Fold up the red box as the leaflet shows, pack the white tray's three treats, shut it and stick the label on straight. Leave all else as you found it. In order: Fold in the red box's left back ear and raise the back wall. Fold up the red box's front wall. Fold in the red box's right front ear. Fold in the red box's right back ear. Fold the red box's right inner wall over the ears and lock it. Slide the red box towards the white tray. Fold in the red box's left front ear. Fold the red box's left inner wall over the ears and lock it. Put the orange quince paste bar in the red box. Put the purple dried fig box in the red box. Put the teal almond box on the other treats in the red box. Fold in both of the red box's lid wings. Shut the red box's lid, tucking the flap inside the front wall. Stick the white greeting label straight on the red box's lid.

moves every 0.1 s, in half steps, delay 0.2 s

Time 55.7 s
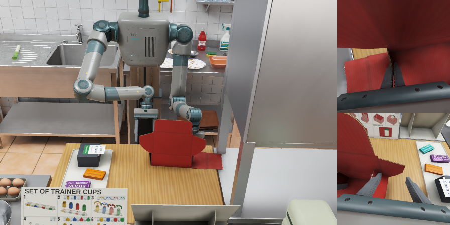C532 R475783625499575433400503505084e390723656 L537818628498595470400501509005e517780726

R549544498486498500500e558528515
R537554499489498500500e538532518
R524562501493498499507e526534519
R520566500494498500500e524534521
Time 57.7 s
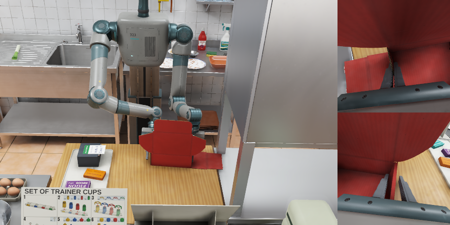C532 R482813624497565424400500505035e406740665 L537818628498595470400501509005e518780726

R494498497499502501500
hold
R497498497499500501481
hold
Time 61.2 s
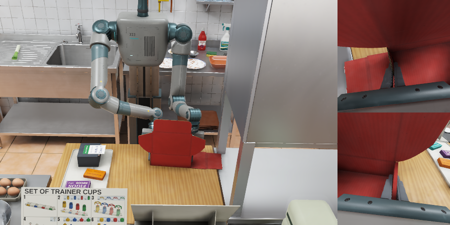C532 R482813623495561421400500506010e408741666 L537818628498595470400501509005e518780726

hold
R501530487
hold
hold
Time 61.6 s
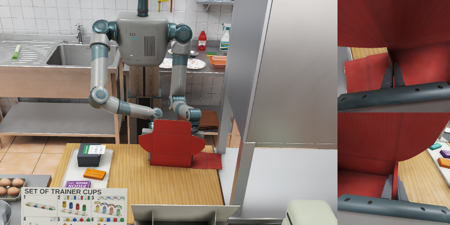C532 R482813623495561421400500506010e408741666 L537818628498595470400501509005e518780726

hold
hold
hold
R501524493482500502490 L499506504504504501515
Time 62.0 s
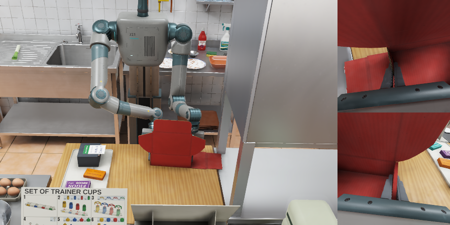C532 R482813623495560420400500506010e408741666 L537818628498595469400501509005e518780726

R501516499493500502500 L499494504503502503533
R503514500494500500500e507506504 L486488503503500511500
L473484502499496521518
L465482502499494527500
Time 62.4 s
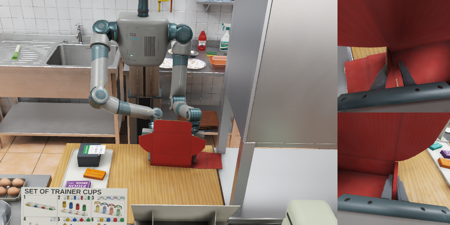C532 R482814623496561421400500505009e407741666 L537817629497596471400500510038e518780726

R501512499 L465486505499494530500
L466488501500496531500
L470490499502498530500
L472490498502498527500
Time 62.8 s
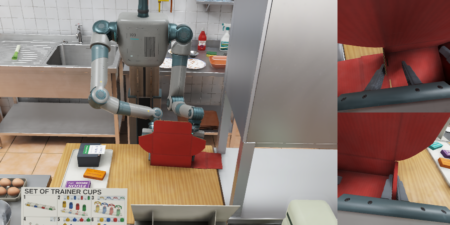C532 R482814623496562421400500505009e408740665 L531815629484594470401485507056e515780725

L470490496502500527500
L462492491502500524500
R501512499492502500500 L454494481500500520500
L450496468500500514500e474486469
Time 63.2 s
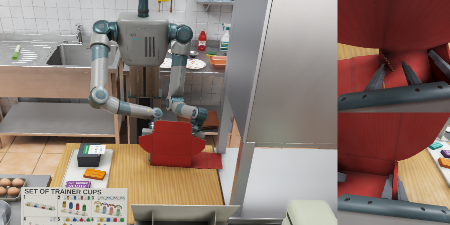C532 R482814623496562421400500505009e407740665 L526813629469591471405470506056e514778722

L456498460e475484468
L468500464
L481500471
hold
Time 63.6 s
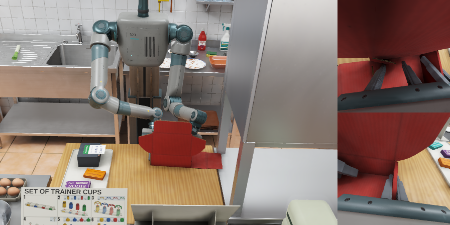C532 R482814623496562421400500505009e408740665 L518813623462588471408462506056e510777718

L498500493
R503506500493498499500 L512500514
R503502500494498500500 L526500534499500499500
R503498503497498500500 L543502545499500496500
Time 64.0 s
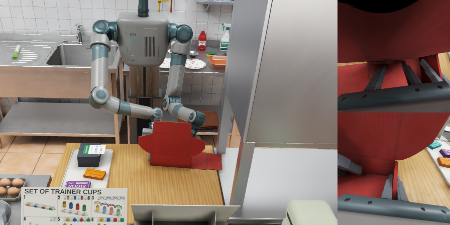C532 R482814623494562422400500507009e408740665 L517813621462588472408462505056e509775715

R503494503 L552502544498500490500
R501492504 L554506533498500479500
R499492501500500500500 L550510529498500467500
R490494493500498500500 L533506552498500473500
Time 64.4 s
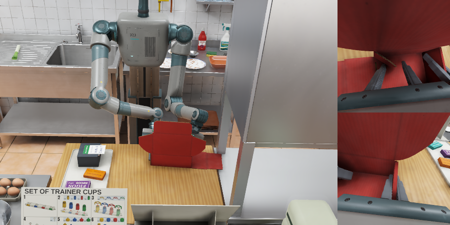C532 R482813623495562421400500506009e408740665 L524813627465589471406465505056e512777720

R478496479500496500500 L520502577500498486500e490516565
R457496455499492499500 L529500565501492499500
R438496434500488500500e426464476 L543500528503488508500
R424498418501486499500e412456473 L549502489504486510500
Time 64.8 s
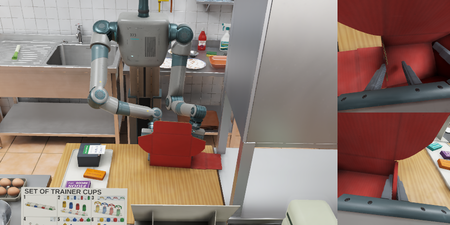C532 R481813621496561421400499505009e406740665 L530814636478593470403478505056e513780728

R418500409501484499500e409450476 L542504474504486513460
R418500409501484499500e409452482 L522504486503486511460
R418498412499484499500e415454487 L502500507503484511460
R422496419499484499500e425460491 L465500539502486507485
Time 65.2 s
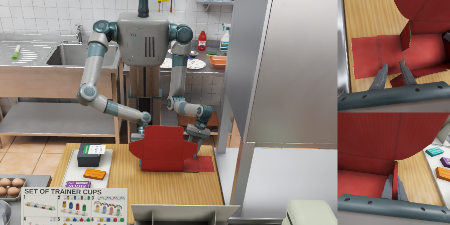C532 R468813608502562421400499497009e393733661 L537815635474592470404472497027e516780727

R427496426499486499500e436462494 L433498558500486506500e463512567
R435496435500488500500 L408500564500488506500e475516592
R445498444501490499500 L398500554500490506500e490514594
R460498455500492500500 L390502522499492504500e484508560
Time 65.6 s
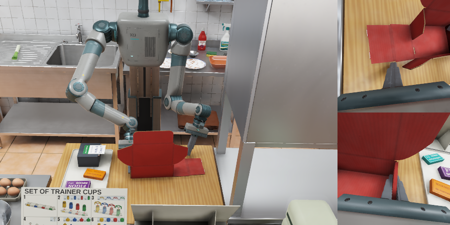C532 R456813594509561422401500488009e380726659 L531815641473591469406468489000e512780731

R468498464500494500500 L388502489500494503500e485502524
R477500475500496500500 L386502462e482498493
R480500481 L396502449500496500500e494496475
R490508487496498499500 L444502446500498497500e522498460
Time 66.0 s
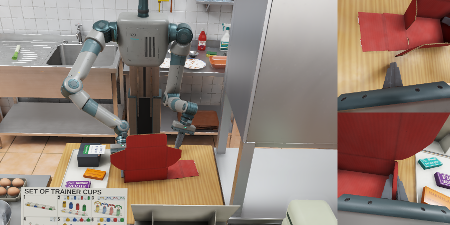C532 R449813586513561422401499483009e374722658 L513815644473590467407466484000e509782743

R496514493493498499500 L499502443500498494500e542496448
R501514499493498499500 L536500437501500490500
L540500427501500487500
L519500418503500483500
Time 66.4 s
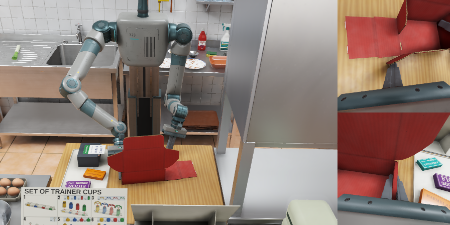C532 R447813584514562423402500482009e373721659 L505816635476591467407469482000e510782738

L494500414504500484500
L466498420511502489500
L447498429517504497500
L434500447521506501500
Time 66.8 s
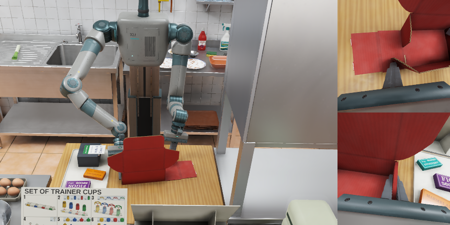C532 R447814584514562423402500482009e373721659 L507816621483594470404477482000e514779725

L430500466524506504500
L426500490524506504500
L427498507523506505500
L433500527518504504500e477486478
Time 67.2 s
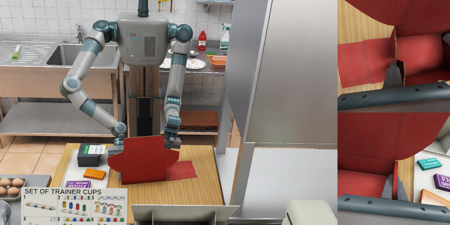C532 R447814583514562423402500482009e373721658 L497817613482597483404479482000e510772709

L443498536514502503500e493498496
L460500539
L475500532
L488500521
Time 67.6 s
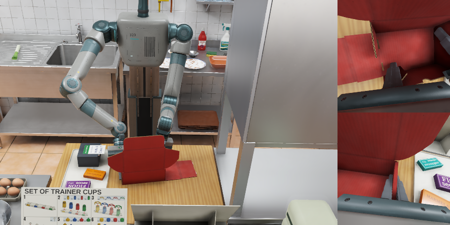C532 R447814583515562423402500481009e373721658 L486816616481598493404480482000e505769704

hold
R497512500490504499500 L496500504501502501500
L497500503
hold
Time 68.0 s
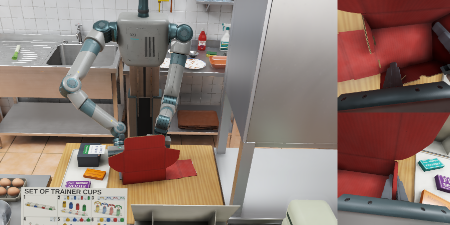C532 R448814584516562423402500479009e372721658 L484816619481598494404480482000e505771706

hold
R499504501493502499500 L515500484497496500500
R501496501496500499500 L533498468494494500500
L557498461489492497500
R503496503 L569496469482494496500
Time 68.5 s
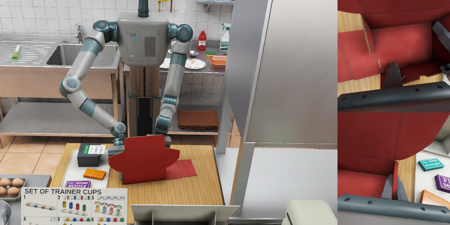C532 R447814584516562423402500480009e372721658 L484817619480598494404479482000e505770705

L573496488477494495500
R501496504497500500500 L575494503476496496500
L585490510479496496500
L602486510484496496500
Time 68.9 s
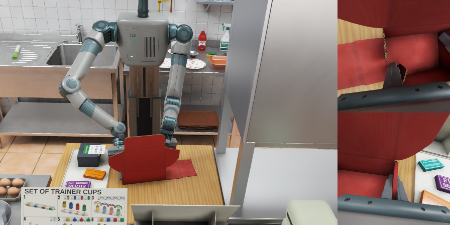C532 R448813584516561423402500479009e372721659 L494817613482597485404480480000e511772706

L615486502489498497500
L622490495493498499500
L623494488496498499500
L620496483497498497500
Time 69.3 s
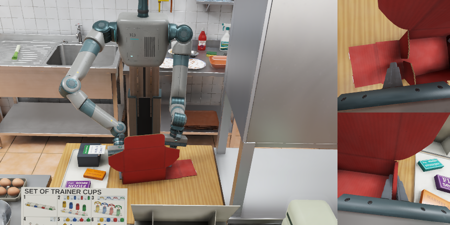C532 R448813584516561423402500480009e372721659 L509815614485596475404479480000e519775713

L618498478497500497500
L618498478497500497500
R497498500500500494500 L618498478
R497498500501500487500 L614498480497498497500
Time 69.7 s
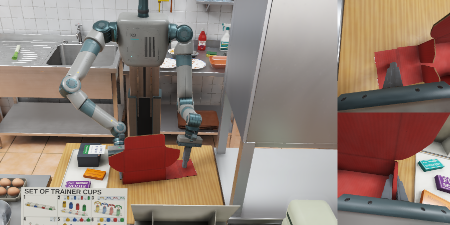C532 R448813584516561423402500479009e372721659 L530814612486595473404480480000e531774711

R496498499503500480500 L579506487
R494496500503500480500 L540512494497500500500
R496496501501500484500 L503514497496500507500
L487510499495500514500
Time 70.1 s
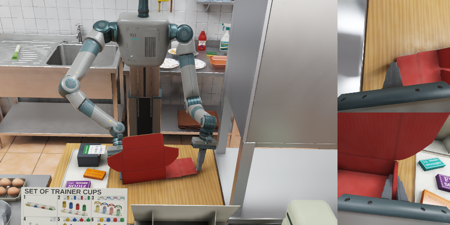C532 R448813584519561424402505480009e370722660 L549815608487595472404481480000e542771708

L475504498493500521500
L466498495493500524500
L463480495496500518500
L463458495
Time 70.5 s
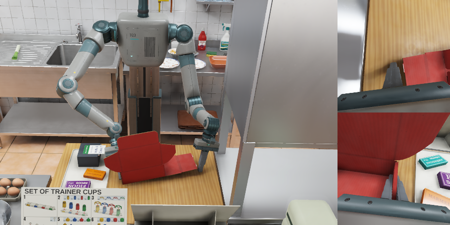C532 R447813584523561424403512480009e367723661 L548817607481593469405474480000e543772709

R501498501499500504500 L465436493497498503500
R503498503496500510500 L459426494496498501500
R507498504496500513500 L450422491490496499500
R510498504496500513500e528496488 L442420488484494496500
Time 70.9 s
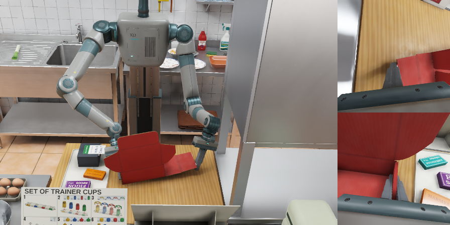C532 R446813583523561424403511480009e367723661 L543812606473591467408466481000e540772708

R507498504496500510500e525494488 L433422485480492492500
R507498504497500509500e522498491 L428422486476492488520
Re514502497 L429430484474492481500
L433438485474492475537
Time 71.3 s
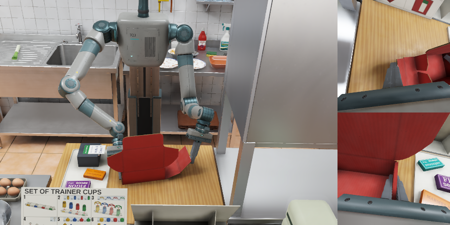C532 R447813583517561423402502480009e371721659 L534799604476589460408467480000e535772708

L436448485477492472500
L438460487477494472524
L438468487480494469500
L436478485480496466515
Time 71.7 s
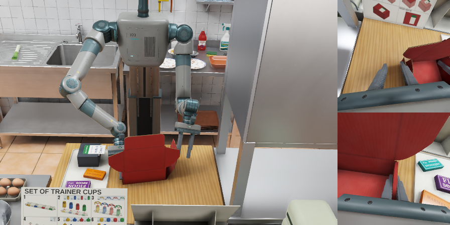C532 R448813584516561423402500480009e372721659 L523788601490584447405476480045e526774710

L438484487481498465500
L439494488481500468500
L436506488481500476500
L435516487483500486500
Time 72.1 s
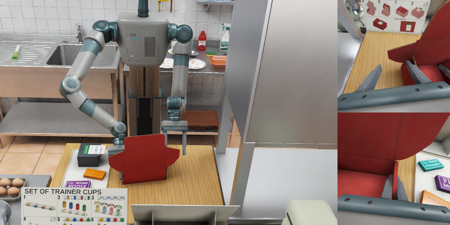C532 R448813584516561423402500479009e372721659 L512784598507578437403492479085e518775713

L439532488484500493500
L450544491487502499500
L466556495489502500500
L477562498492502500506
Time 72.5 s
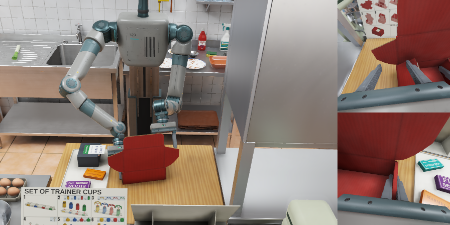C532 R447813584516561423402500479009e372721659 L502786596516569430402501479085e511776717

L484568499
R501496501497500500500 L486568497494500500493
L492566500
L499562501497500500484
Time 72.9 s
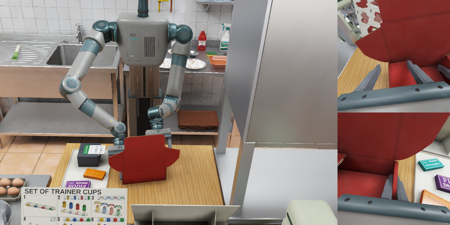C532 R448813584516562423402500479009e372721659 L497796595516565426402500479091e509778722

L510554504
L517550505500500500482
L518540507
L517534505
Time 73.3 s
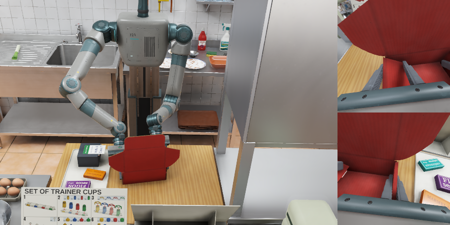C532 R448813584516562423402500479009e372721659 L496806594516564425402500479063e509779725

R501498501 L518520504
L517510503500500500489
L518504504
L518500504
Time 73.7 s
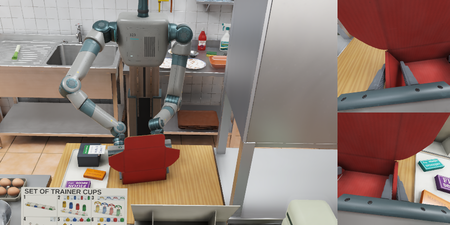C532 R448813584516562423402500479009e372721659 L499812595516564425402500479045e511779727

hold
hold
L510500501
L510500501501500499483
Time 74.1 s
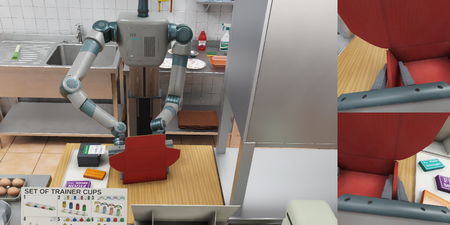C532 R448813584517562423402500479009e373721659 L500813595515564425402499480036e513780728

hold
L511500503
hold
hold
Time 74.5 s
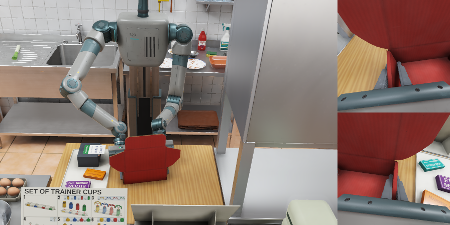C532 R448813584516562423402500479009e373721659 L501813595514564425402498480024e514780728

hold
L507502501501498496490
L507502501501498496490
L507502501500498497490
L506502503500498497491
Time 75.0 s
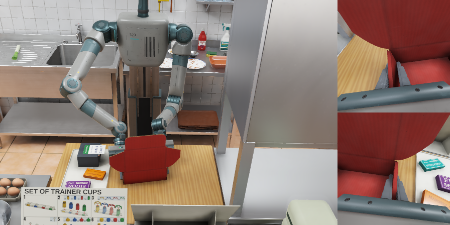C532 R448813584516562423402500479009e373721659 L501813595514564425402498480022e514780728

L504502501500498497492
L500502503500500497495
L500502503501500499495
L500502503501500499495
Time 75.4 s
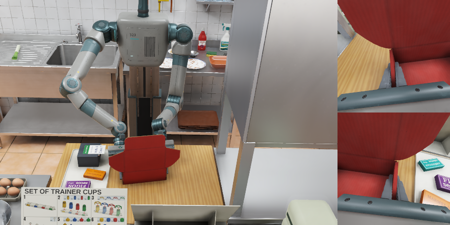C532 R448814584516562423402500480009e373721659 L502813595515564425402499480010e514780728

R500496500 L500502503500500500495
hold
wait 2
L501508501497500500505
L503512500493500499500
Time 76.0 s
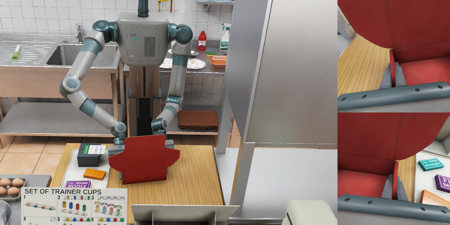C532 R448813584516562423402500480009e373721659 L502813595515564425402500480009e514780728

L503516497489500497500
L504520496486500497500
L506524494486500497500
L506528494484498496500
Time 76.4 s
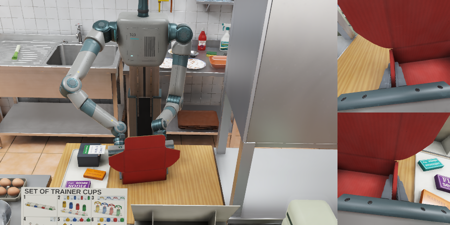C532 R448813584515562423402500480009e373721658 L502813595515562423402500480010e514780728

L507530493483498495500
L507530493480498495500
L507530493479498496500
hold
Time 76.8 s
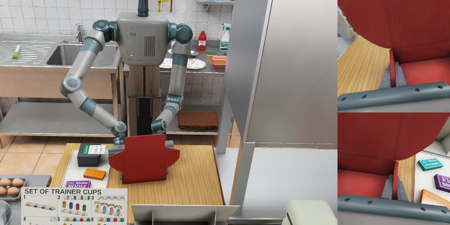C532 R447813584515562423402499480009e373721658 L502813595515560422402500481010e514780728

hold
hold
hold
R504494499496498499513 L508514497490498499513
R503486503500500500500 L506494503499498499500
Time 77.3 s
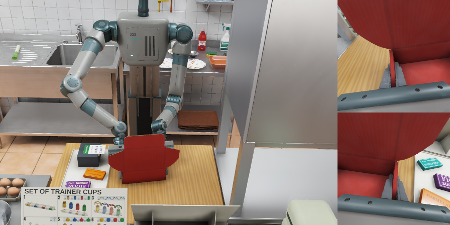C532 R447813585515562423402500481009e373721659 L501813594515560421402500481010e514780728

R502454510510500501500 L503458511500500500500
R499420521524500504500e481404468 L500412517494500500500e503502508
R498386528534500505500e481362456 L496380533e503502508
R489380534540502508500 L499374541496502499500e506500503
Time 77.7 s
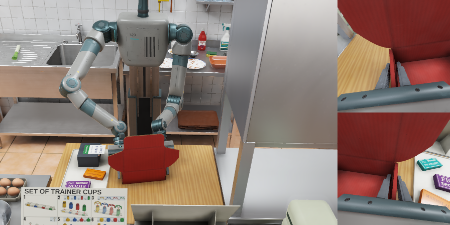C532 R447812584514564424402500481022e372720658 L501813595515564424402500481023e514780727

R455416532540512505500 L509392531504514499500
R418464524535524504500 L519414518511528497497
R387502519533532501500e449462512 L526430508517540497500
R374514515530536501540e448474516 L527436507520546497500
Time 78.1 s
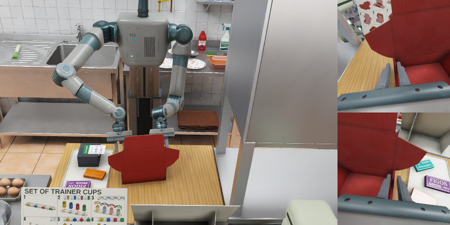C532 R445794589511577438401500483022e368697652 L501794600514562423401500483023e515780729

R372514515528538500540e449476518 L528436508521546495500
R377518517527538501540e454484519 L530434509521546495500
R396538519524532501540e472508515 L528434511521548495500
R418558515518524501540e487524510 L530436512521548495500
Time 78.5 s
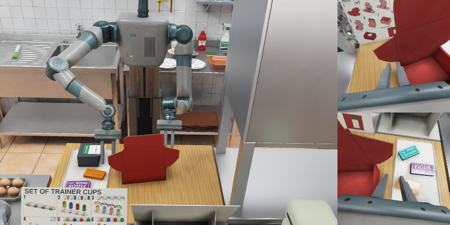C532 R425795591500587451400501502054e359692654 L506783601498570428400503506020e531778720

R451554511511516500530 L531436511521548495500
R476532505506508500500 L533436512523546497500
L533434512523546497500
L531436514520544497500e571432427
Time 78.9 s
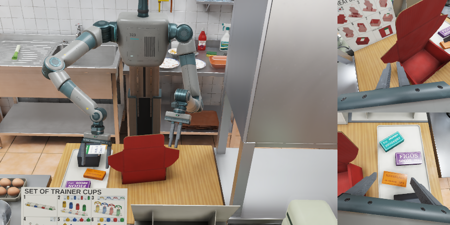C532 R410803593493592462402500518123e355693657 L511773602483578439405504532020e545770708

L523454511513532498500e556448448
L514474508
hold
hold
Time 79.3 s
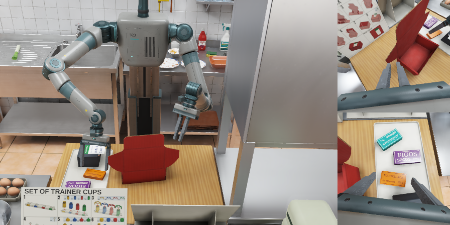C532 R409804593493593463402500520123e355694657 L516763604472584454416501554020e557760697

hold
hold
R501528501
R501556501
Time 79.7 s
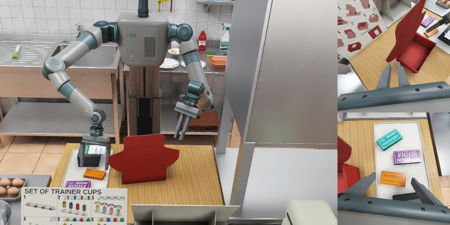C532 R409804593493593463402500519123e355694657 L516762604470584455417500556020e558759696

R500564503
R499548501
R500524503
R500510503
